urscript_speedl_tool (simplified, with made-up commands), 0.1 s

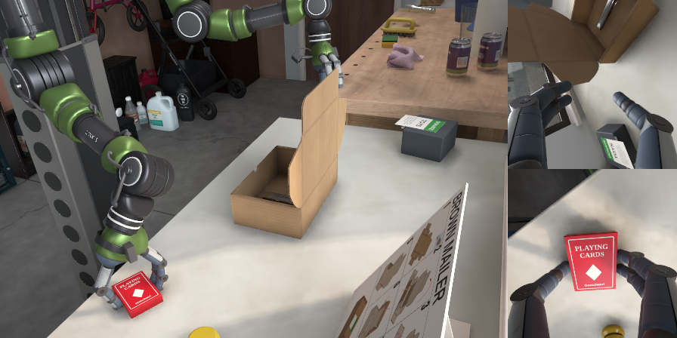R -270 590 616, 0 100 0, 79 0 62, 63, tips 0 -39 145, 12 41 147, -12 41 147. L 171 406 1108, 11 61 -78, -8 79 61, 60, tips 0 39 146, 12 -38 147, -12 -38 147. Base. Camera 607, -4 49 87, 100 8 0

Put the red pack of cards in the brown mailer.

right: speedl(in_tool([0.002, -0.003, -0.009, 0.00, 0.00, 0.00]), a=5)
right: rq_move(130)
right: set_thumb([0.000, 0.000, 0.000])
right: set_index([0.000, 0.000, 0.000])
right: set_middle([0.000, 0.045, -0.010])
left: speedl(in_tool([0.000, 0.000, 0.000, 0.00, 0.00, 0.00]), a=5)
left: rq_move(132)
left: set_thumb([0.000, 0.000, 0.000])
left: set_index([0.000, 0.000, 0.000])
left: set_middle([0.000, 0.000, 0.000])
set_base([0.000, 0.000, 0.00])
